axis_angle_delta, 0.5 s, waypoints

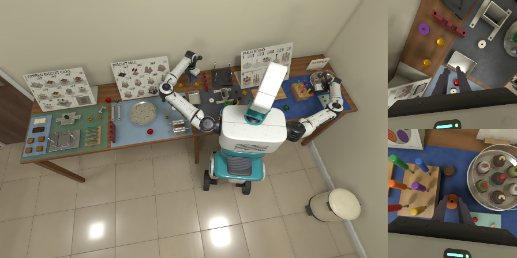R 595 -578 827, 37 8 -93, 22 -98 0, 30. L 498 380 963, 0 0 -100, -59 -81 0, 26. Base. Camera -494 247 2175, 45 6 -89, 10 -100 -2

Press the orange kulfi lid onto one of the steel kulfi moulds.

right position: 0.0 0.0 1.2; gripper: 0.0
base: 0.0 0.0 0.0
